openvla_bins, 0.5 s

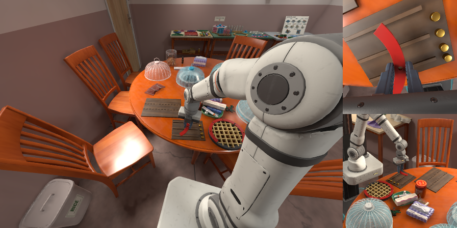R 95 69 660, -1 68 73, 94 25 -23, 19. Camera 597, 0 -68 -73

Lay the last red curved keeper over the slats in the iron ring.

180 146 111 127 177 181 0
